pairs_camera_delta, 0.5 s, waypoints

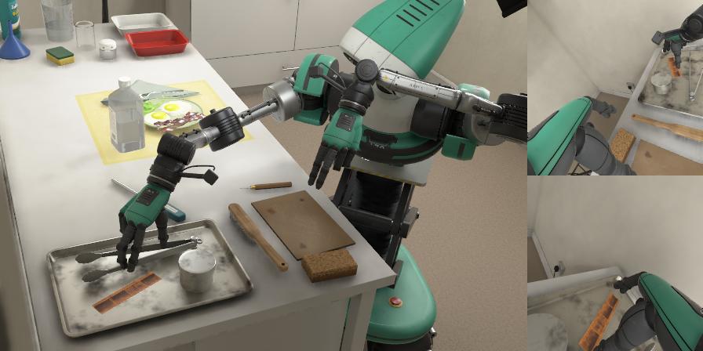R -238 158 1281, -10 91 39, -50 29 -81, 96, tips 15 -9 124, 24 102 125, 6 102 125, -10 40 66, -22 39 59. L 124 -15 1361, -26 79 55, 27 -49 83, 96, tips 15 9 124, 24 -102 126, 6 -103 126, -10 -40 66, -22 -39 60. Camera 933, 7 -84 -54

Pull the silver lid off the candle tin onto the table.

R: position x=+77 y=-28 z=+15 rotation rx=+3.3 ry=-7.6 rz=-28.1 grip=-1 thumb thumb_x=+0 thumb_y=+0 thumb_z=+0 index index_x=+0 index_y=+0 index_z=+0 middle middle_x=+0 middle_y=+0 middle_z=+0 ring ring_x=+0 ring_y=+0 ring_z=-1 little little_x=+0 little_y=+0 little_z=+0 | L: position x=-158 y=+124 z=-34 rotation rx=+5.4 ry=-21.5 rz=+15.1 grip=+1 thumb thumb_x=+0 thumb_y=+0 thumb_z=+0 index index_x=+0 index_y=+1 index_z=+0 middle middle_x=+0 middle_y=+0 middle_z=+0 ring ring_x=-1 ring_y=+0 ring_z=+0 little little_x=+1 little_y=+0 little_z=+0
